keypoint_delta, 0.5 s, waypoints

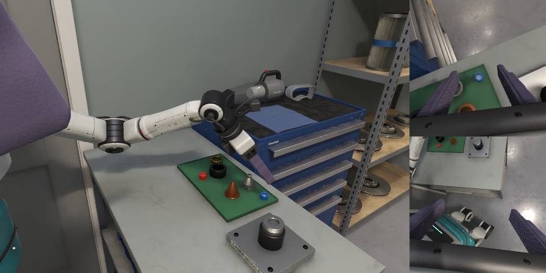R -81 -1 115, 12 90 41, 50 30 -81, 128. L 180 421 668, 59 79 17, 29 -1 -96, 76. Base. Camera 533, 2 43 90, 100 -4 0

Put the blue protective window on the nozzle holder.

R500500500499500500499500500 L522579507487502537506501467 B500500500
